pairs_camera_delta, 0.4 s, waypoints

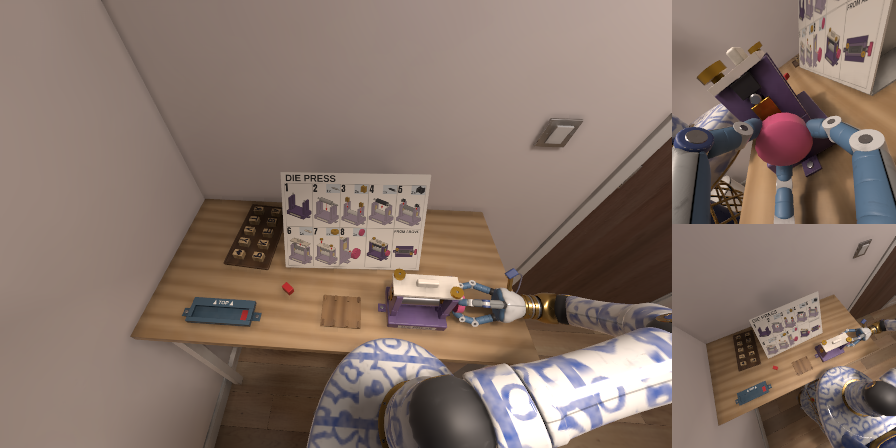R 326 206 709, -99 -2 17, 16 27 95, 46, tips 0 -31 144, 27 18 145, -26 16 146. Base. Camera 744, 0 -65 -76

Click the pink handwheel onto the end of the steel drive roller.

position x=-1 y=+1 z=+1 rotation rx=-0.1 ry=+0.7 rz=-0.8 grip=+2 thumb thumb_x=+0 thumb_y=-1 thumb_z=+0 index index_x=+1 index_y=+1 index_z=+0 middle middle_x=-1 middle_y=+0 middle_z=+0 | base forward=+0 left=+0 turn_left=+0.0
